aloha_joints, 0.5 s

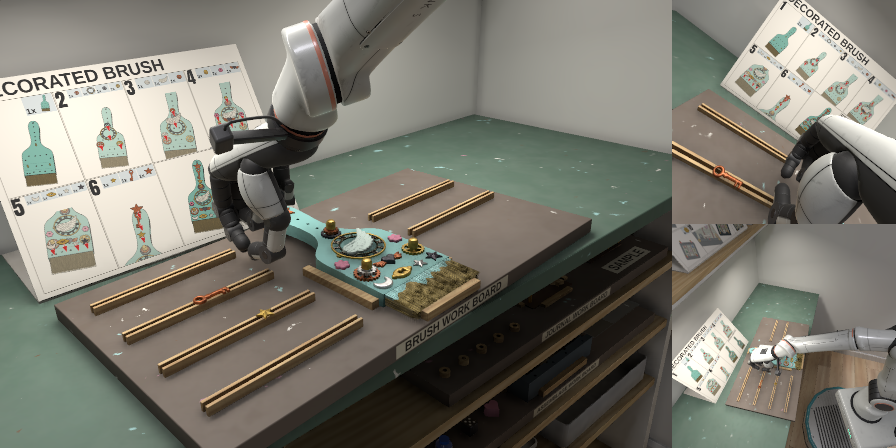R joints 27 10 114 2 20 -14, 614 -244 853, 4 -1 -100, 92 -40 4, 1, tips 25 51 155, 25 83 157, 9 62 105, -14 57 94, -30 56 84. Torso joints 369. Base. Camera 183 320 1205, 44 -80 -41, -89 -46 -4
[0.464, 0.167, 1.988, 0.041, 0.347, -0.251, 0.00, 0.025, 0.051, 0.155, 0.025, 0.083, 0.157, 0.009, 0.062, 0.105, -0.014, 0.057, 0.094, -0.030, 0.056, 0.084, 0.369, 0.000, 0.000, 0.000]

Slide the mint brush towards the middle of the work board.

[0.427, 0.162, 1.978, -0.290, 0.383, 0.158, 0.12, 0.024, 0.037, 0.155, 0.024, 0.096, 0.157, 0.009, 0.061, 0.106, -0.015, 0.057, 0.094, -0.030, 0.055, 0.085, 0.369, 0.000, 0.000, 0.000]
